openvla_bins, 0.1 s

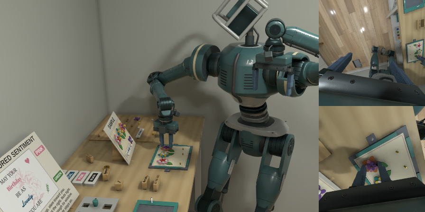R 34 186 1788, 4 94 34, 90 12 -43, 33. L 388 -58 1295, 4 94 33, -76 -18 62, 110. Base. Camera 790, -4 -94 -33

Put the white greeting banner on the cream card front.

127 123 126 128 134 130 77 128 128 128 128 128 128 255 128 128 128
